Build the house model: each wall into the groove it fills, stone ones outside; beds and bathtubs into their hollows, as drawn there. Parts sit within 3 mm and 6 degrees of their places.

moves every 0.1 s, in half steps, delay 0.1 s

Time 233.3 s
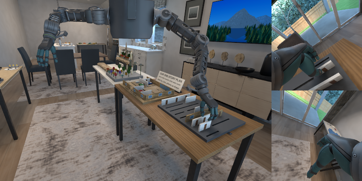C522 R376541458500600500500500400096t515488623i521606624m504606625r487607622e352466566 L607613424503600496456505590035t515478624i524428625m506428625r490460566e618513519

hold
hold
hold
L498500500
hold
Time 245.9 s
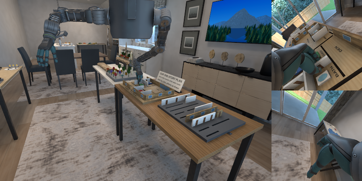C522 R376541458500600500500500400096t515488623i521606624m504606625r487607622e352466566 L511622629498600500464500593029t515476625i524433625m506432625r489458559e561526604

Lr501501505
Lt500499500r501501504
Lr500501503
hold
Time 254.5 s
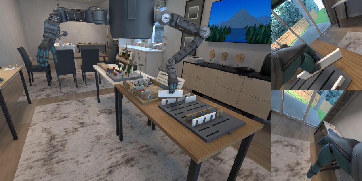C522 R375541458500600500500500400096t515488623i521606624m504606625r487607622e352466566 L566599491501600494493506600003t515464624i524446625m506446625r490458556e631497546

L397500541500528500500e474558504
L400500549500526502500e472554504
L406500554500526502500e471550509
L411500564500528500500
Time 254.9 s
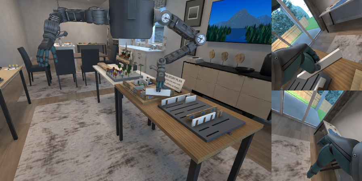C522 R375541458500600500500500400096t515488623i521606624m504606625r487607622e352466566 L544599499500600494514506599003t515464624i524446625m506446625r490458556e626509547

L418500573500528500500
L425500581502526500500
L431500588502526500500
L440500591500528500500
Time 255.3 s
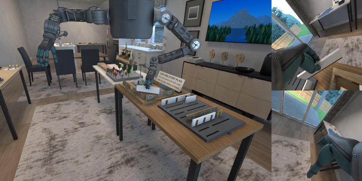C522 R376541458500600500500500400096t515488623i521606624m504606625r487607622e352466566 L525599514499600494534506594003t515464624i524446625m506446625r490458556e619519551

L450500597500528502500e482518524
L458502602500528502500e486512521
L465500605500526500500e488508525
L471500609502526500500
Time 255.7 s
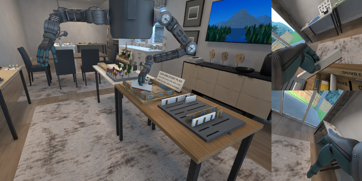C522 R376541458500600500500500400096t515488623i521606624m504606625r487607622e352466566 L514599535497600494552506585003t515464624i524446625m506446625r490458556e615523557

L479502608502528500500
L485500610500528500500
L489500611500528500500
L489500611502526500500e492502523
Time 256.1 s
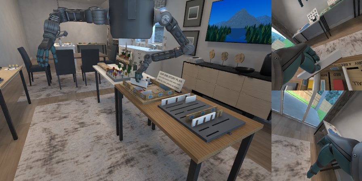C522 R376541458500600500500500400096t515488623i521606624m504606625r487607622e352466566 L508599561496600495570506571003t515464624i524446625m506446625r490458556e613523565

L489502609502526500500e490506519
L489500609500528500500
L491500611500526500500
L491500611502524500500
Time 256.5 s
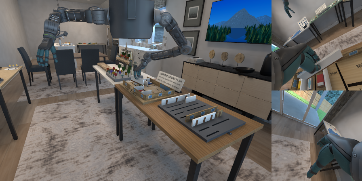C522 R375541458500600500500500400096t515488623i521606624m504606625r487607622e352466566 L506599582496600496581506558003t515464624i524446625m506446625r490458556e611524568

L489502611502520500500
L489502611500516500500e469512535
L491506605500510500500e465512535
L493512589e465510533
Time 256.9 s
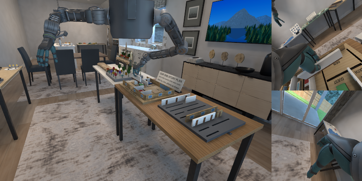C522 R376541458500600500500500400096t515488623i521606624m504606625r487607622e352466566 L504600608495600496590506544003t515464624i524446625m506446625r490458556e603526578

L497516554502502500500
L498518520
L500512500
hold
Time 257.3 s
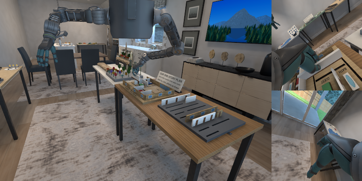C522 R376541458500600500500500400096t515488623i521606624m504606625r487607622e352466566 L503603618495600497590506543003t515464624i524446625m506446625r490458556e600528580

hold
L500500500
hold
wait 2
L494502499500500496500
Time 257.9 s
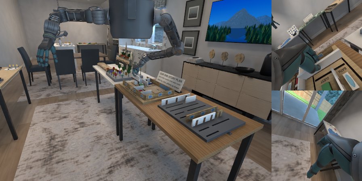C522 R376541458500600500500500400096t515488623i521606624m504606625r487607622e352466566 L503603618495600497590506543003t515464624i524446625m506446625r490458556e600528580

L490506497499500492500t501484494r500499500
L490510497
L496516496500500496500
L500530498
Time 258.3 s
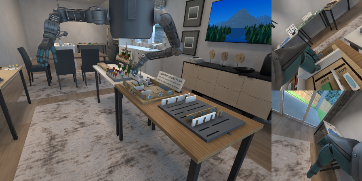C522 R375541458500600500500500400096t515488623i521606624m504606625r487607622e352466566 L501604618498600497590503543003t515464624i524446625m506446625r490457556e598528582

L500542500
L500548500
L500546500
L500532502
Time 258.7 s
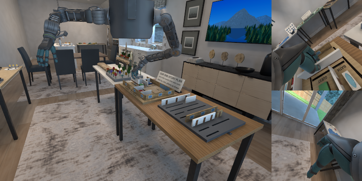C522 R375541458500600500500500400096t515488623i521606624m504606625r487607622e352466566 L502614617499600497590502543003t515464624i524446625m506446625r490457556e594531581

L498518502
hold
hold
hold
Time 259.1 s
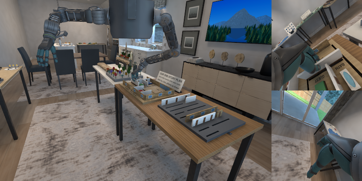C522 R376541458500600500500500400096t515488623i521606624m504606625r487607622e352466566 L501617618499600497590502543003t515464624i524446625m506446625r490457556e593532581

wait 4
L506502499502500504500
L510506501504500506500
L510510499504500506500
L502510502
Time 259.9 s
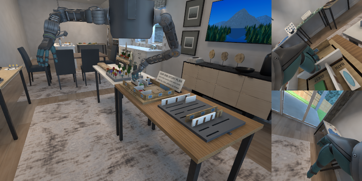C522 R376541458500600500500500400096t515488623i521606624m504606625r487607622e352466566 L502618618497600498590503543003t515464624i524446625m506446625r490457556e594532580

L500510500
L500508498
L502506496
L500506498498500498500
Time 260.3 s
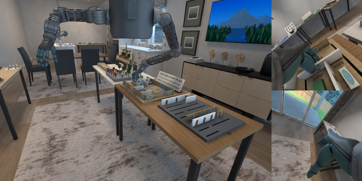C522 R375541458500600500500500400096t515488623i521606624m504606625r487607622e352466566 L503620617496600499590504543003t515464624i524446625m506446625r490457556e594532579

L498510502496500496500
L498510504496500496500
hold
L500502500
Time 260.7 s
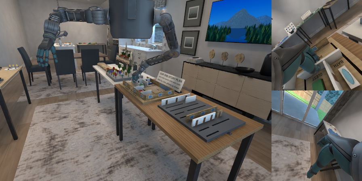C522 R375541458500600500500500400096t515488623i521606624m504606625r487607622e352466566 L503622618498600497590503543003t515464624i524446625m506446625r490457556e592533580

L500502500
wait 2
Lt500492498i499504499m500505498
Lt499500500i500501500m500501500
Lt500502500i500498500m500498500
